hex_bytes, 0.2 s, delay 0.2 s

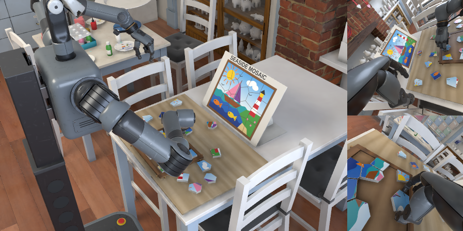R -47 1137 1362, 1 100 2, -28 -2 96, 33, tips 17 12 124, 27 80 125, 6 43 73, -13 40 65. L -184 885 1684, 0 100 0, -96 0 29, 26, tips 17 -17 124, 26 -75 125, 6 -43 75, -13 -40 66. Base. Camera 1903, -3 59 80, 100 6 0

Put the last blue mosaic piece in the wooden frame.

7A48AA7668017FA8CCA7E800800800800800800800800800800800800800800800800800800BA8800800800800800800800800800800800800800800800
